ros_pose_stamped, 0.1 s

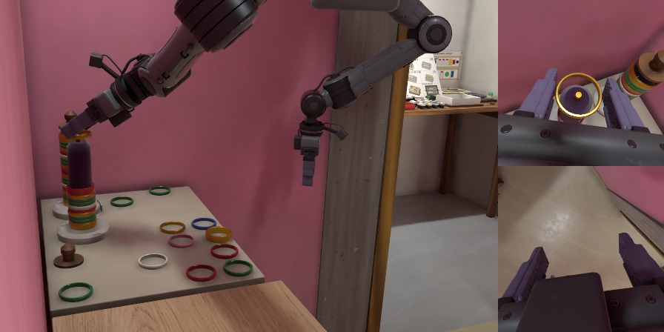R 80 -215 39, 0 0 -100, 0 -100 0, 94. L 559 225 245, 82 1 -58, 0 -100 0, 59. Base. Camera 28 1309 519, 14 -95 -29, -99 -15 3
right_pose: {position: {x: 0.0799, y: -0.2150, z: 0.0387}, orientation: {x: 1.000, y: 0.000, z: 0.000, w: 0.000}}
right_gripper: {position: 0.0940}
left_pose: {position: {x: 0.5592, y: 0.2254, z: 0.2455}, orientation: {x: -0.888, y: -0.001, z: -0.461, w: 0.002}}
left_gripper: {position: 0.0590}
base: {forward: 0.0000, left: 0.0000, turn_left: 0.000}

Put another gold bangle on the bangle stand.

right_pose: {position: {x: 0.0798, y: -0.2149, z: 0.0388}, orientation: {x: 1.000, y: 0.000, z: 0.000, w: 0.000}}
left_pose: {position: {x: 0.5592, y: 0.2254, z: 0.2175}, orientation: {x: -0.887, y: 0.000, z: -0.461, w: 0.003}}
left_gripper: {position: 0.0541}
base: {forward: -0.0001, left: 0.0001, turn_left: 0.000}
